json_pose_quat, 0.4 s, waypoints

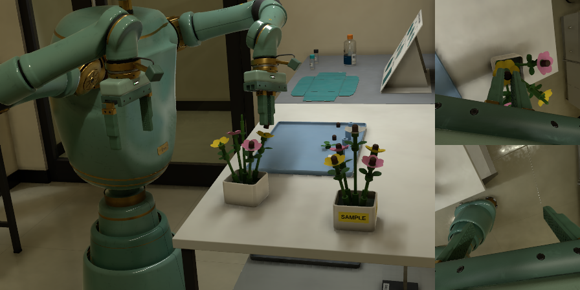R 361 -441 1083, 0 0 -100, 0 -100 0, 110. L 500 -52 999, 11 -34 -93, -38 -88 28, 12. Base. Camera 1047 -1428 1457, -42 84 -33, 90 42 -8
{"right": {"position": [0.361, -0.441, 1.083], "rotation": [0.001, 1.000, 0.001, -0.001], "gripper": 0.110}, "left": {"position": [0.500, -0.052, 0.999], "rotation": [0.159, 0.967, -0.180, 0.087], "gripper": 0.012}, "base": [0.000, 0.000, 0.000]}

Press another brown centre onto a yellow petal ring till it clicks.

{"left": {"position": [0.499, -0.053, 0.995], "rotation": [0.161, 0.967, -0.180, 0.086], "gripper": 0.000}}
